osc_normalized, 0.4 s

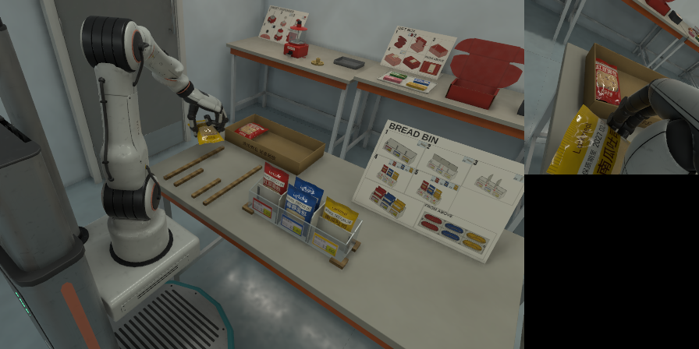R 532 219 91, 0 0 -100, 90 -43 0, 57, tips 21 26 177, 34 104 178, 9 105 179, -14 57 92, -30 55 83. Base. Camera -267 -619 723, 67 46 -59, 61 -79 7

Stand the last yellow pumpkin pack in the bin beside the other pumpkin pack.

[-0.271, 0.205, -0.119, -0.005, -0.005, 0.432, 0.38, 0.000, 0.000, 0.000, 0.000, 0.000, 0.000, 0.000, 0.000, 0.000, 0.000, 0.000, 0.000, 0.000, 0.000, 0.000, 0.000, 0.000, 0.000]
